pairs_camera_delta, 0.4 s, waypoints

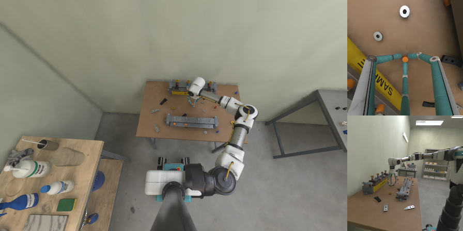R 175 -104 1162, 0 41 91, -90 41 -18, 22, tips 0 -19 199, 14 8 200, -15 9 199. Base. Camera 1030, 0 -41 -91

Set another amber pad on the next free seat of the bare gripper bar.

position x=+0 y=+1 z=+1 grip=-22 thumb thumb_x=+0 thumb_y=+6 thumb_z=+0 index index_x=-3 index_y=-2 index_z=+0 middle middle_x=+3 middle_y=-1 middle_z=+0 | base forward=+0 left=+0 turn_left=+0.0
